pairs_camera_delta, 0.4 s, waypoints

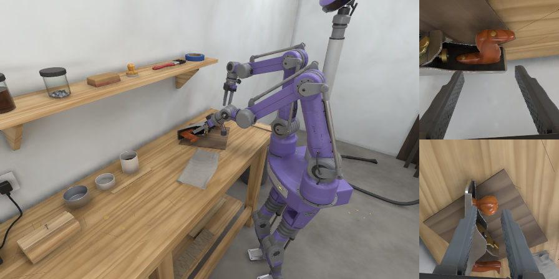R 110 -224 1500, -16 90 41, 65 41 -65, 32. L -56 -59 1306, -63 30 72, -61 39 -69, 68. Camera 735, 3 -86 -51

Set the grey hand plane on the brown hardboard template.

done
